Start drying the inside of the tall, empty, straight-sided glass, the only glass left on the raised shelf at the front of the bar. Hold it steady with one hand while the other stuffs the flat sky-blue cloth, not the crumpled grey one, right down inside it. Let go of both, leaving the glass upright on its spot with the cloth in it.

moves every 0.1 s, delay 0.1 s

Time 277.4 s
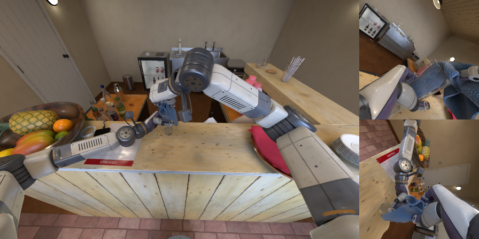C542 R487569344505583556400500509013t515524625i515561627m506543574r490540566l478539560e581565312 L493597357600507507507500400031t515493626i521444625m505450623r488444621l472427610e381586282 E502542

Rt501513497i503484496m500500499r500500499l501500499
Rt501521494i504475492m500500497r500500497l501500497
Rt502526491i505472488
Rm500500497r500500497l501500497
Rt502525492m500500497r500500497l501500497
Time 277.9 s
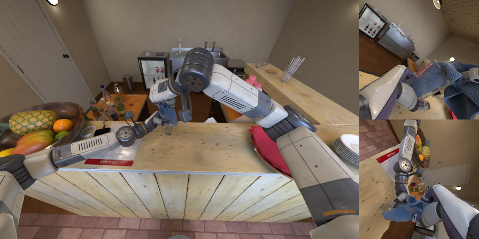C542 R487569344505583556400500509007t515527625i516556626m506543572r490540564l479539557e581565312 L493597357600507507507500400031t515493626i521444625m505450623r488444621l472427610e381586282 E502542

Rm500500497r500500497
Ri504476489m500500497r500500497l500500498 Lt500492501
Rm500500497r500500497l500500498
Rm500500497
Rt502525492i504475489m500500497r500501498l500501498
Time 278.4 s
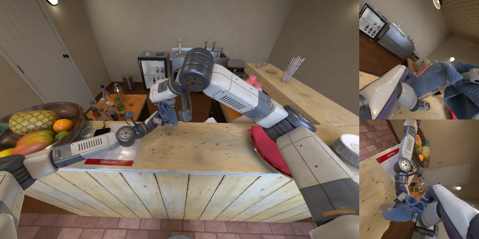C542 R487569344505583556400500510007t516528625i517555626m506544567r490540560l479539554e581565312 L493597357600507507507500400032t515494626i521444625m505450623r488444621l472427610e381586282 E502542

Rm500500497
Rm500501498r499501498
Rt502526492i505475489m500501498r499501499l500501499
Rt502526491
R499498503496501501500t502527491r500502499l500501499
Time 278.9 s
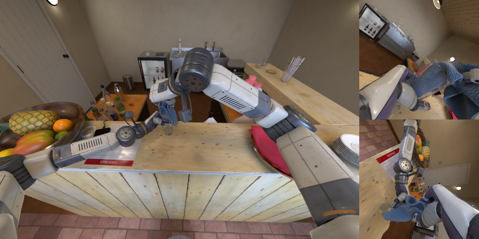C542 R487569344505583556400500509007t515527625i516555626m506544563r490541557l479540552e581565312 L493597357600507507507500400033t515495626i521444625m505450623r488444621l472427610e381586282 E502542

R499494506492502501500i505474489l500501499
R498492509489503501500
R498491509489503501500i505474488
R498494508489503502500t502528491i505474488
R498496508489502502500
